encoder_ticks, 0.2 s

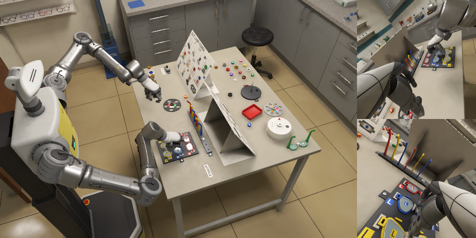R joints 51 26 -77 103 16 -86 93, 606 -1 25, 3 0 -100, 100 -7 3, 13, tips 16 29 123, 18 70 121, 7 47 80, -11 43 71. L joints 57 81 -74 126 64 -36 24, 569 270 153, 0 -1 -100, -72 70 0, 15, tips 16 -29 122, 18 -72 123, 7 -47 80, -11 -44 71. Torso joints 811. Base. Camera 411 -929 1298, 16 65 -74, 95 -31 -7
2628,2346,1170,3224,2226,1068,3107,13,16,29,123,18,70,121,7,47,80,-11,43,71,2696,2970,1202,3481,2777,1634,2321,15,16,-29,122,18,-72,123,7,-47,80,-11,-44,71,811,0,0,2048

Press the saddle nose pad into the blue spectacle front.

2627,2343,1169,3220,2242,1064,3100,15,17,29,123,16,74,128,7,47,80,-11,43,71,2699,2969,1202,3479,2782,1633,2318,15,16,-29,122,17,-71,123,7,-47,80,-11,-43,71,810,0,0,2048
